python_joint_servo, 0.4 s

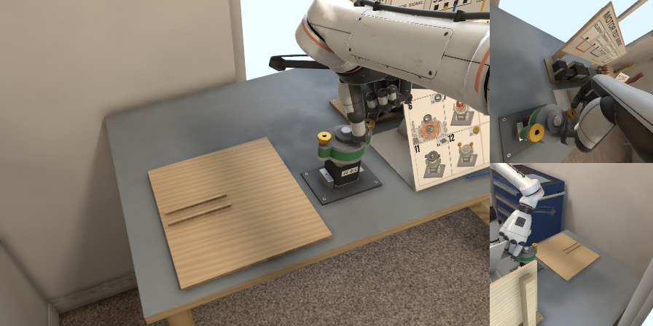R joints 8 3 101 -64 81 40, 542 -204 123, -22 -12 -97, 46 -89 0, 15, tips 24 40 154, 25 92 157, 9 62 94, -14 59 84, -31 57 76. Torso joints 300. Camera 107 315 635, 65 -35 -67, -53 -85 -7
arm.servo_j([0.138, 0.047, 1.768, -1.122, 1.418, 0.691])
arm.gripper.move(0.015)
arm.move_thumb(0.024, 0.040, 0.154)
arm.move_index(0.025, 0.092, 0.157)
arm.move_middle(0.009, 0.062, 0.094)
arm.move_ring(-0.014, 0.059, 0.084)
arm.move_little(-0.031, 0.057, 0.076)
torso.move(0.300)

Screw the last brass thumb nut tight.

arm.servo_j([0.195, -0.070, 1.897, -0.947, 1.091, 0.456])
arm.move_thumb(0.024, 0.041, 0.155)
arm.move_middle(0.009, 0.062, 0.105)
arm.move_ring(-0.014, 0.059, 0.091)
arm.move_little(-0.031, 0.057, 0.081)
